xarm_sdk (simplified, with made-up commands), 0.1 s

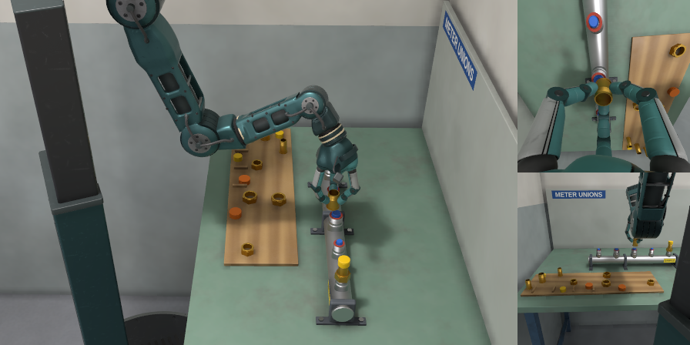R 450 -212 981, 0 0 -100, -57 82 0, 22, tips 0 -19 152, 16 9 152, -17 10 152. Base. Camera -158 -1288 1960, 29 75 -60, 93 -36 0
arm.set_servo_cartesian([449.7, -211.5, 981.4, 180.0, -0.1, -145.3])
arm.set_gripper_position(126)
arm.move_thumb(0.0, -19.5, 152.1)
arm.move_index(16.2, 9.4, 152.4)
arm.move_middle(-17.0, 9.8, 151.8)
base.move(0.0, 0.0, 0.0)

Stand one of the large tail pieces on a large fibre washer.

arm.set_servo_cartesian([459.0, -213.0, 976.3, 180.2, 0.1, -145.4])
arm.set_gripper_position(40)
arm.move_thumb(0.0, -9.8, 148.1)
arm.move_index(3.4, 1.5, 145.5)
arm.move_middle(-6.1, 2.9, 146.7)
base.move(0.2, 0.0, 0.0)
